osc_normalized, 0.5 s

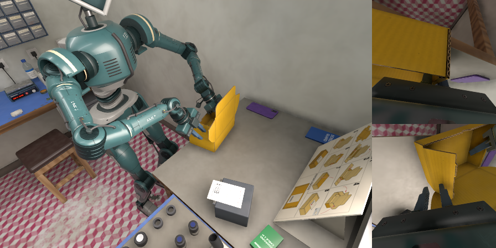R 475 -15 112, 38 34 -86, 5 92 38, 26. L 498 210 28, 62 -7 -78, 11 99 -1, 9. Base. Camera 792 -579 729, -43 63 -65, 87 47 -12

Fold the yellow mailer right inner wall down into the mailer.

[0.032, 0.091, -0.097, 0.030, 0.125, 0.023, 0.00, 0.000, 0.000, 0.000, 0.000, 0.000, 0.000, 1.00, 0.000, 0.000, 0.000]
